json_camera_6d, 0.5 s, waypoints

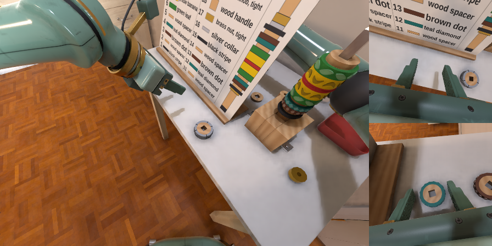R 98 -293 546, -51 -4 86, 70 -60 38, 63. L -27 -101 353, 53 9 84, 58 69 -43, 48. Base. Camera 1029, 0 -53 -85
{"right": {"position": [0.098, -0.293, 0.546], "rotation": [-0.504, -0.795, -0.336, 0.699, -0.605, 0.383], "gripper": 0.063}, "left": {"position": [-0.027, -0.101, 0.353], "rotation": [0.622, -0.715, -0.319, 0.575, 0.694, -0.433], "gripper": 0.048}, "base": [0.000, 0.000, 0.000]}

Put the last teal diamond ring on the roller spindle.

{"right": {"position": [0.098, -0.290, 0.551], "rotation": [-0.504, -0.796, -0.336, 0.699, -0.604, 0.382], "gripper": 0.023}, "left": {"position": [-0.027, -0.101, 0.353], "rotation": [0.622, -0.715, -0.319, 0.575, 0.694, -0.433], "gripper": 0.048}, "base": [0.000, 0.000, 0.000]}
